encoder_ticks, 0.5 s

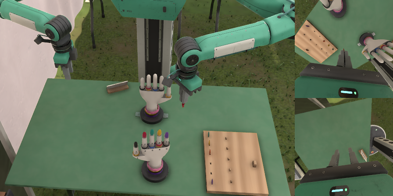R joints 72 62 -79 129 -99 91 -28, 435 -259 198, -1 1 -100, -100 -8 1, 31. L joints 92 45 -96 111 -90 86 20, 534 191 227, -2 1 -100, -72 -69 1, 1. Torso joints 664. Base. Camera 1388 207 1094, -69 -12 -71, -16 99 -1
2864,2749,1148,3518,917,3083,1727,31,3091,2560,952,3312,1027,3022,2275,1,664,0,0,2048

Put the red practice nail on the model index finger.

2868,2749,1150,3518,922,3087,1727,31,3137,2491,1003,3440,1102,3063,2140,0,661,0,0,2048
